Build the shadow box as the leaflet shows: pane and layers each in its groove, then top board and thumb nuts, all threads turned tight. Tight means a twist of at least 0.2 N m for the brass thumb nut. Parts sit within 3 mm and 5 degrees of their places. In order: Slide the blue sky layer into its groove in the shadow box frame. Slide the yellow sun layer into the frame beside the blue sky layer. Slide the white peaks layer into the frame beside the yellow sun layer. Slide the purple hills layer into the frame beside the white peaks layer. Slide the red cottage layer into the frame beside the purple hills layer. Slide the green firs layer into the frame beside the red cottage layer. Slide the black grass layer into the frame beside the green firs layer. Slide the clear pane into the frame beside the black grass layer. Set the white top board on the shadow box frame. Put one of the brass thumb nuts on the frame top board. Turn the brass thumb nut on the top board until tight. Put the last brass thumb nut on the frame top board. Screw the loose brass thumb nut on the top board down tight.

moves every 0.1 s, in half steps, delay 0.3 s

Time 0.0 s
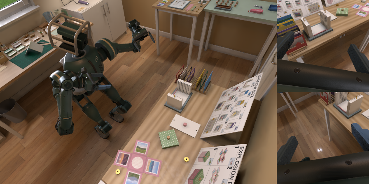C550 R432675422578547542550494413110e366715371 L495685505540535415410529469110e467735580

hold
R500496500 L500496500
R500486500e500486500 L500486500e500486500
R500472500e500472500 L500472500e498472499
R500460500e500460500 L500460500e498462499
R500452500e500452500 L500452500e502452501
R500448500e503448499 L500446500e504446504
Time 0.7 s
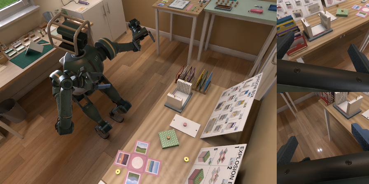C550 R432671422578546542550495413110e366712371 L495682505540535415410529469110e467731580

R500452500e503452499 L500452500e503450504
R500458500e500458500 L500460500e500460500
R500458500e500458500 L500458500e500458500
R500458500e500460500 L500458500e500458500
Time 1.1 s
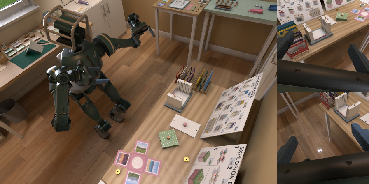C550 R432661422578547542550495413110e367701371 L495671505540535415410529469110e468720581

R500460500e500460500 L500460500e500462500
R500460500e500462500 L500462500e500462500
R500460500e500462500 L500460500e500462500
R500462500e500462500 L500462500e498462499
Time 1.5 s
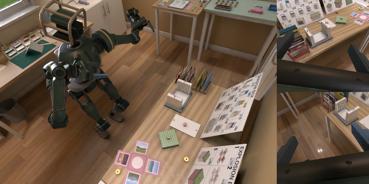C550 R432651422578547542550495413110e367692371 L495662505540535415410529469110e468711581

R500464500e497462501 L500464500e499464497
R500470500e496468500 L500470500e496470496
R500482500e496480500 L500480500e496482496
hold
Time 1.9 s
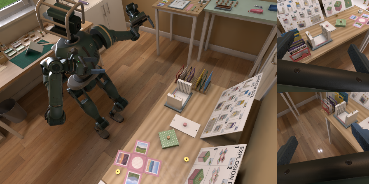C550 R432643422578547542550494413110e366683371 L495653505540535415410529469110e468703581

hold
R500498500
hold
hold
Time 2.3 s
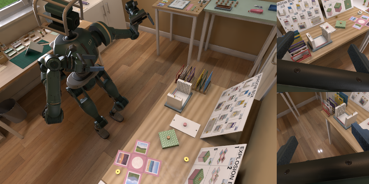C550 R432641422578547542550494413110e366681371 L495651505540535415410529469110e467701580

hold
B503503500
B508508501
B513513502
B517517502
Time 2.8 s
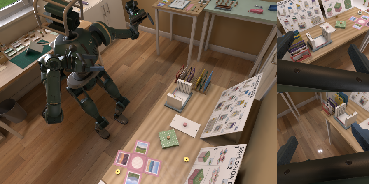C550 R432640422578546542550494413110e366681372 L495650505540535415410529469110e468701580

B520521502
B524525503
B527529504
B530531504
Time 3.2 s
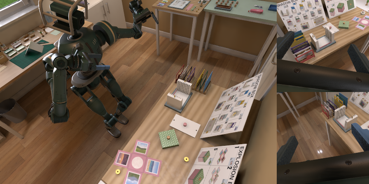C550 R443640424578546542550494414110e377681373 L505651507541535416410529468110e477701582

B533533504
B534535504
B535537504
B536537504
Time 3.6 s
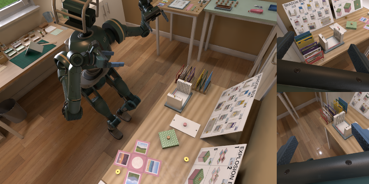C550 R462640427577547543551494414110e397681375 L523651511542535416410529467110e495701586

B536537504
B536536504
B535536504
B533534504
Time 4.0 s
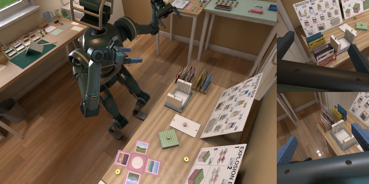C550 R486640431577547544552495415110e421681378 L546651516543535417411529466110e516701590

B530532504
B528529504
B525526503
B522522503
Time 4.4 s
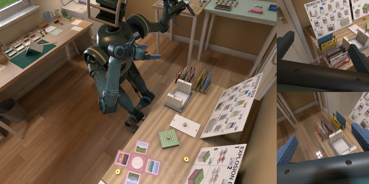C550 R508640435576547545553495416110e444681382 L567651521544535417411529465110e536701594

B518518502
B513514502
B509510501
B505505500
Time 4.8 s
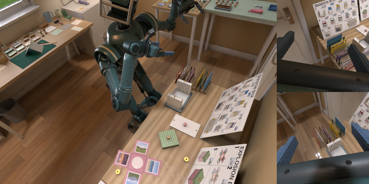C550 R522641438576547546554495416110e459681384 L581651524545535418411529464110e549701597

hold
hold
hold
hold
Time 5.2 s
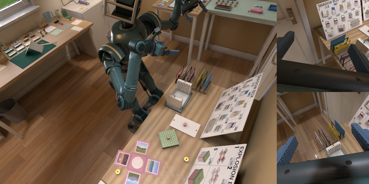C550 R526641439576547546554495416110e463681384 L584651525545535418411529464110e553701598

hold
hold
hold
R498516481498496499500 L505514478499508502460
R497532461495490497500 L510530454500516504460
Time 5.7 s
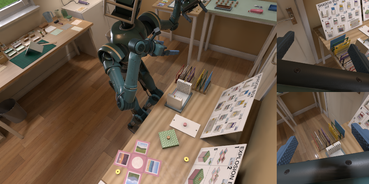C550 R526640439576547546554494416110e462681384 L584651525545535418411529464110e552701598

R497550440494484495500 L515544431502522505460
R494562428492480494500 L517556417502528505460
R494570423493480496500 L515564412504530506460
R497572422493482501500 L513570412509530505460
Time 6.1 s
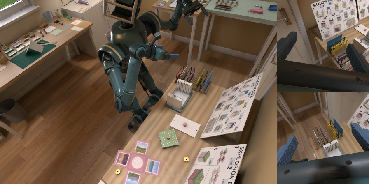C550 R525647431573546550560491420110e456688385 L585656516535536414407527474092e553702597

R498574425493484505500e472534511 L507574416515530501460
R499578426494486508500 L502578420519530498460e536486469
R499580426492490512500 L498582423521530499462e541500449
R500578424491494513500 L498582423522530500500e543508432
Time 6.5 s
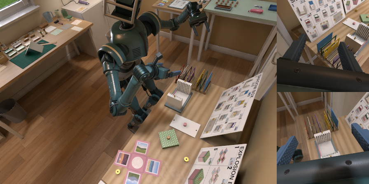C550 R524662414566549557570487430110e447699387 L588672497513544411403524498056e557699595

R502578425490498515500e470484489 L498582423524530501500e543512419
R503580423488502519500e471478487 L498580423526530502500e540514408
R502580420486508520500 L503576423527528505500
R504578421484514523500 L511570420527526505500
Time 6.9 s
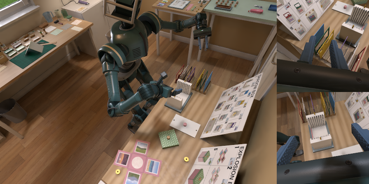C550 R524680398557558557575490435110e442700387 L587690480493558419405522524020e566700581

R504574426485518526500 L520564420527526505500
R502568434485518526500 L526558421524526505500
R500554446487516522500 L523544436520520505500
R501538462492514516500 L519530454516514504500
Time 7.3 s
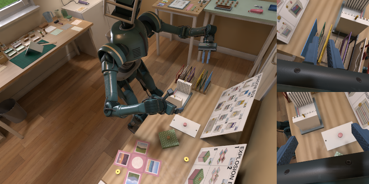C550 R524697380550573546571496429110e440696385 L589706462476573436412512547018e573701557

R501520480495508509500 L512514477508508502500
L505504491
hold
hold
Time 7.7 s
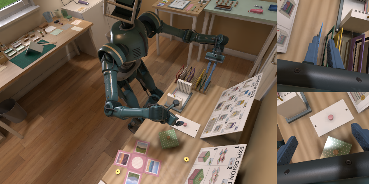C550 R524706372544582537564500423110e442695385 L593713452466579448419503558018e575696540

hold
hold
L504520502501500498500
L507538504
L505540503501498498500
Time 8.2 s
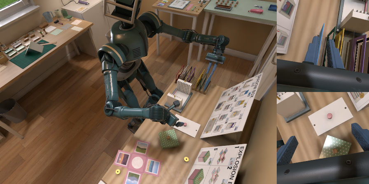C550 R525706372544582537564500423110e442695385 L593713452466579448419503558018e575696540

L502532501
L500518500
hold
hold
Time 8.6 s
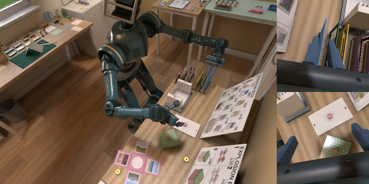C550 R525706372544582537564500423110e442695385 L594720452468579448418504557018e574699541

L500500500500500500482
hold
hold
hold
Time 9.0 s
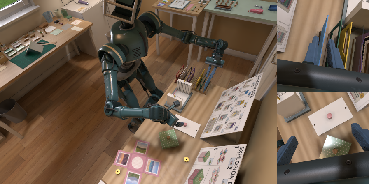C550 R524706372544582537564500423110e442695385 L594722452468579448418504557018e574699541

hold
hold
L499478502
L497456501
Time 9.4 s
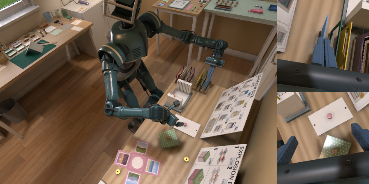C550 R524706372544582537564500423110e442695385 L594722452468579448418504557001e574699541

L498430499502500501500
L498414499503500504500
L493402496
L483404489503502504500e509458469
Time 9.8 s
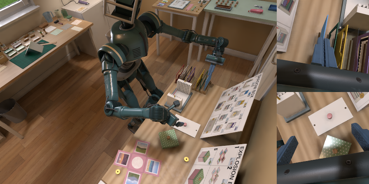C550 R525706372544582537564500423110e442695385 L594713452468580449418504557001e575695540

L459424475504502502500e503470463
L433452460504500500500e497486462
L418480450504500497500
L413498447504500497500
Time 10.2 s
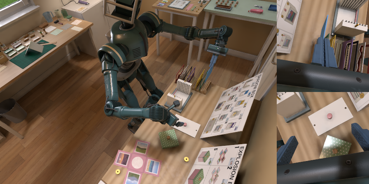C550 R525706372544582537564500423110e442695385 L590693449466580451418501558001e577686534

L413508447503500499500
L411510446504500497500
L411508446504500497500
L414506448504500497500
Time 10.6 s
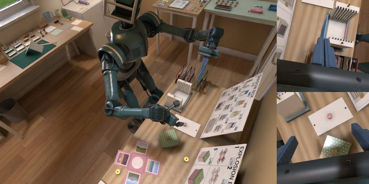C550 R525706372544582537564500423110e442695385 L571691438467582453418501558001e575687526

L429506458
L450504470e481508466
L474502485500500500500e488508480
Le496502494
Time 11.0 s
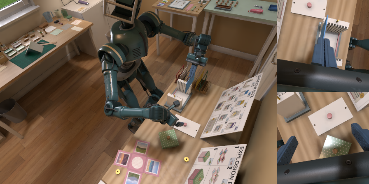C550 R524706372544582537564500423110e442695385 L552693428469583455418501558001e571687516

hold
hold
hold
hold
hold
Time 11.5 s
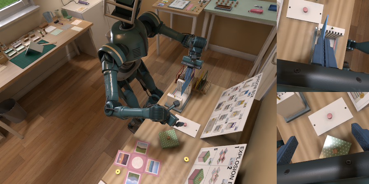C550 R524706372544582537564500423110e442695385 L549693426469583454418501558001e569688514

L500514496
L497528492
L496532494
L497530496
L502534501497500501500
L504538504494500504500
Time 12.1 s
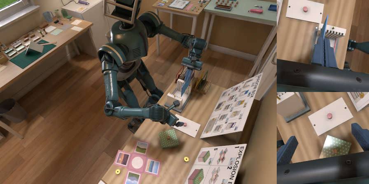C550 R525706372544582537564500423110e442695385 L549697425469583455418501558001e569691514

L505548507493500505500
L507556508492500507500
L504568504
L501572503497500501500
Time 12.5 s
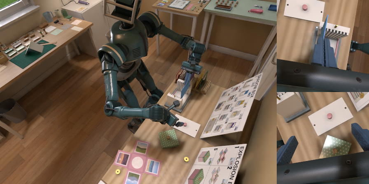C550 R525706372544582537564500423110e442695385 L549705425467581452418501558001e568697518

L500560500
L500542500500498500517
L500522500
L500506500500500500500
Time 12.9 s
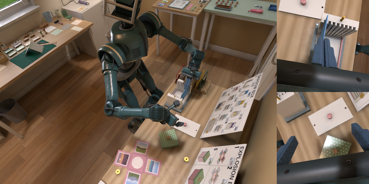C550 R524706372544582537564500423110e442695385 L549720426465579450418501558001e566705524

hold
hold
hold
hold
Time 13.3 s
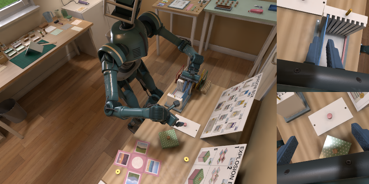C550 R524706372544582537564500423110e442695385 L549724426465579449418501557018e566706524

L500478500
L504458504
L523454525
L545464548502500501500e519486530
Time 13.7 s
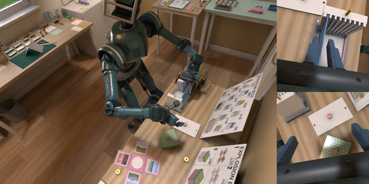C550 R525706372544582537564500423110e442695385 L550722426465579449418501557018e566705524

L562480563504500502500e518492545
L568496570e517496556
L570502574503500499500e515496559
L570502574504500500500
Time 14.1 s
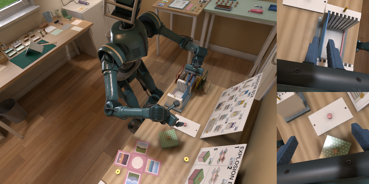C550 R525706372544582537564500423110e442695385 L559714435465580450418500557018e570702530

L570502571
L566504569504500502500
L554504557
L538502539
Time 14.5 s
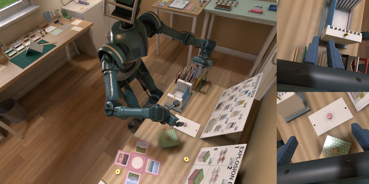C550 R524706372544582537564500423110e442695385 L574714451465581452418498557018e573700543

L521502522
hold
hold
hold
